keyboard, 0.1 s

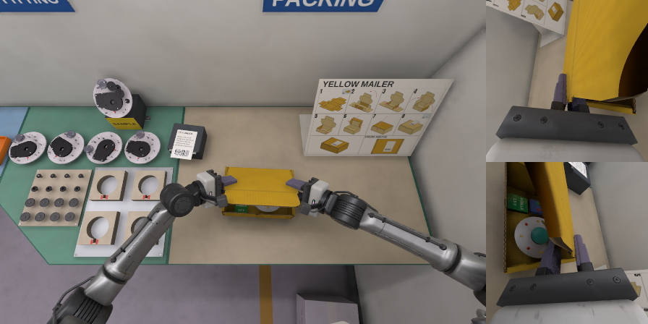R 150 687 183, -74 45 49, 4 -71 71, 25. L -38 681 199, 79 46 41, -5 70 -71, 7. Base. Head -11 69. Camera 834, 0 93 36, 100 0 0

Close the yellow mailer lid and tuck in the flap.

R> d8 r5 s6 z40 L> x7
